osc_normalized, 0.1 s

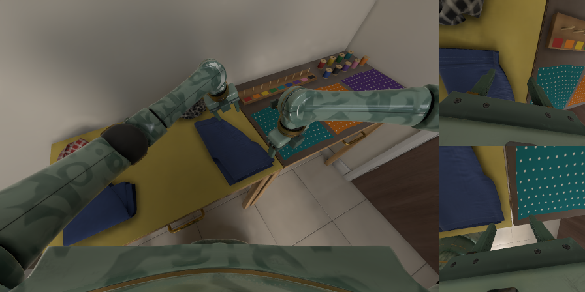R 444 -207 834, 7 -13 -99, 54 -83 14, 70. L 612 -34 825, 19 -27 -94, 28 -91 32, 70. Base. Head 0 58. Camera 157 0 1305, 53 0 -85, 0 -100 0

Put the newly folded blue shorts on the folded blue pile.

[0.009, 0.009, 0.013, 0.020, 0.016, 0.070, -0.28, -0.039, 0.011, 0.019, 0.014, -0.010, -0.074, -0.27, 0.000, 0.000, 0.000, 0.000, 0.000]
